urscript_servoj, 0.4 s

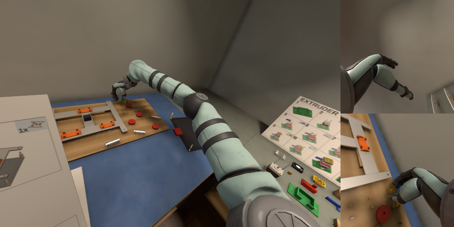R joints 105 56 -73 51 119 -67 7, 770 -251 41, -1 0 -100, 88 47 -1, 22, tips 13 22 104, 20 57 105, 5 57 105. L joints 90 122 -37 113 85 -57 66, 556 430 355, 69 13 -71, -70 -12 -70, 79, tips 12 7 104, 18 -85 106, 3 -85 105. Torso joints 91. Base. Head -42 20. Camera 252 -62 376, 53 -63 -57, -63 -74 24
servoj([1.8327, 0.9745, -1.2780, 0.8878, 2.0806, -1.1761, 0.1272]) # right
rq_move(185) # right
set_thumb([0.013, 0.022, 0.104]) # right
set_index([0.020, 0.057, 0.105]) # right
set_middle([0.005, 0.057, 0.105]) # right
servoj([1.5750, 2.1231, -0.6461, 1.9727, 1.4755, -0.9973, 1.1562]) # left
rq_move(4) # left
set_thumb([0.012, 0.007, 0.104]) # left
set_index([0.018, -0.085, 0.106]) # left
set_middle([0.003, -0.085, 0.105]) # left
set_torso([0.091])
set_base([0.000, 0.000, 0.0000])
set_head([-0.7318, 0.3487])

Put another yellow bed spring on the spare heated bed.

servoj([1.8215, 0.9746, -1.2773, 0.8955, 2.0722, -1.1629, 0.1258]) # right
set_thumb([0.013, 0.023, 0.104]) # right
set_thumb([0.012, 0.007, 0.105]) # left
set_index([0.018, -0.085, 0.105]) # left
set_middle([0.004, -0.085, 0.105]) # left
set_base([0.000, 0.000, -0.0004])
